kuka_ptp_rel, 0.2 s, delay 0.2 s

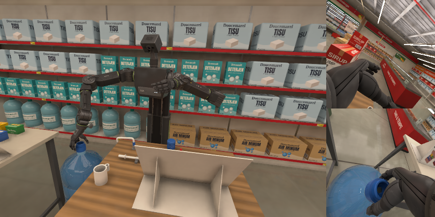R joints 79 45 -118 82 59 -49 84, 545 -289 17, -24 11 -96, 86 -43 -26, 70, tips 13 -2 105, 20 81 105, 6 81 105, -8 35 53, -18 33 48. L joints 16 70 -6 144 29 -43 130, 473 182 451, 51 -84 -17, -86 -49 -13, 81, tips 13 10 103, 18 -89 104, 3 -89 105, -11 -90 102, -24 -88 86. Torso joints 784. Base. Camera 1191 486 574, -90 -31 -30, -34 94 5

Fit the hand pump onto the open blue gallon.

R: PTP_REL {A1 -2.36, A2 0.22, A3 3.95, A4 -4.53, A5 19.13, A6 0.87, A7 -40.83}
R: GRIP(69.5)
R: SET_ring({ring_x 0.1, ring_y 0.6, ring_z 1.8})
